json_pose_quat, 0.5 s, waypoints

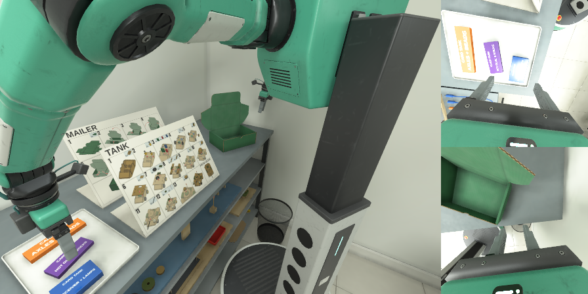R 572 -211 200, 13 8 -99, 61 -80 1, 37. L 19 729 143, 0 0 -100, -85 -53 0, 88. Base. Camera -410 548 547, 80 -40 -45, -43 -90 3
{"right": {"position": [0.572, -0.211, 0.200], "rotation": [0.018, -0.945, -0.319, -0.074], "gripper": 0.037}, "left": {"position": [0.019, 0.729, 0.143], "rotation": [0.000, -0.874, 0.486, 0.000], "gripper": 0.088}, "base": [0.000, 0.000, 0.000]}

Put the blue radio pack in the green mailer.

{"right": {"position": [0.571, -0.211, 0.199]}, "left": {"position": [0.006, 0.732, 0.115], "rotation": [0.004, -0.876, 0.482, 0.000]}}
